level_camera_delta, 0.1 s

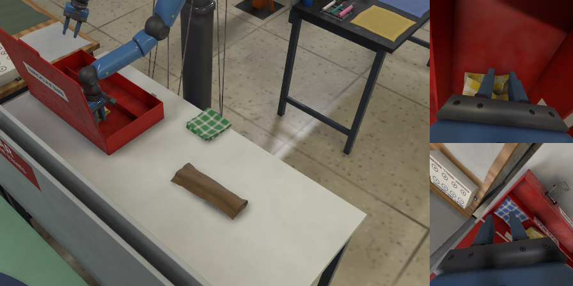R -595 1095 1693, -39 89 -25, 89 43 12, 35. L -441 1280 1347, 0 100 0, -55 0 -83, 31. Base. Camera 1305, 2 72 69, 100 -3 0

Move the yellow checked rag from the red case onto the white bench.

R500500500 L500501500 B500500500
